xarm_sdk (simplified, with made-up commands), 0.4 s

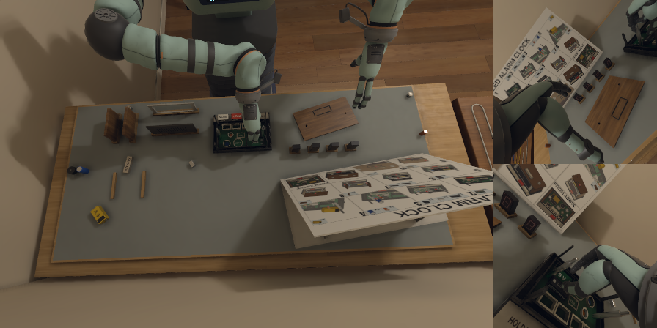R 554 50 51, 9 -1 -100, 100 -3 10, 10, tips 13 23 104, 13 56 105, 5 36 58. L 468 319 137, 0 0 -100, -100 9 0, 81, tips 13 22 97, 18 -100 98, 4 -101 99. Base. Camera 813 46 682, -27 -3 -96, 5 100 -5
right.set_servo_cartesian([553.7, 50.4, 51.1, 174.5, 0.4, 88.4])
right.set_gripper_position(110)
right.move_thumb(13.0, 23.0, 104.3)
right.move_index(12.6, 55.9, 105.4)
right.move_middle(5.4, 36.2, 57.5)
left.set_servo_cartesian([467.7, 319.4, 137.3, 179.9, 0.2, -95.1])
left.set_gripper_position(850)
left.move_thumb(12.7, 21.7, 97.0)
left.move_index(17.8, -99.8, 97.5)
left.move_middle(3.8, -100.8, 99.0)
base.move(0.0, 0.0, 0.0)

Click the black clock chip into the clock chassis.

right.set_servo_cartesian([553.8, 51.1, 38.7, 174.5, 0.3, 88.5])
right.set_gripper_position(105)
right.move_thumb(12.9, 23.1, 104.0)
right.move_index(12.2, 55.6, 105.3)
right.move_middle(5.4, 35.3, 61.6)
left.set_servo_cartesian([467.0, 319.3, 137.7, 179.9, 0.2, -95.1])
left.set_gripper_position(846)
left.move_thumb(12.7, 21.7, 96.9)
left.move_index(18.2, -100.7, 97.1)
left.move_middle(3.8, -101.4, 98.9)
base.move(-0.2, 0.0, 0.0)
